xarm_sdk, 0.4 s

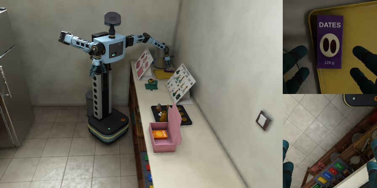R 283 -379 338, 0 0 -100, 0 100 0, 112, tips 19 -66 131, 19 66 131, -19 66 131, -19 -66 131. L 311 742 90, 19 16 -97, 65 -76 0, 63, tips 19 40 131, 19 -40 131, -19 -40 131, -19 40 131. Base. Camera 1446 -1331 1093, -50 68 -53, 77 63 9
right.set_servo_cartesian([283.5, -378.8, 338.3, 180.0, -0.1, -180.0])
right.set_gripper_position(850)
right.move_thumb(18.6, -65.8, 131.2)
right.move_index(18.6, 65.7, 131.2)
right.move_middle(-18.6, 65.7, 131.2)
right.move_ring(-18.6, -65.7, 131.2)
left.set_servo_cartesian([311.3, 742.4, 90.4, 179.9, -14.2, 40.4])
left.set_gripper_position(480)
left.move_thumb(18.6, 39.6, 131.2)
left.move_index(18.6, -39.7, 131.1)
left.move_middle(-18.6, -39.7, 131.0)
left.move_ring(-18.6, 39.7, 131.0)
base.move(0.0, 0.0, 0.0)

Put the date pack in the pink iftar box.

right.set_servo_cartesian([283.6, -378.6, 338.3, 180.0, -0.1, -180.0])
left.set_servo_cartesian([312.1, 742.3, 43.9, 179.8, -14.1, 39.4])
left.set_gripper_position(505)
left.move_thumb(18.6, 41.2, 131.2)
left.move_index(18.6, -41.4, 131.1)
left.move_middle(-18.6, -41.5, 131.0)
left.move_ring(-18.6, 41.4, 131.0)
base.move(-0.1, -0.1, 0.0)
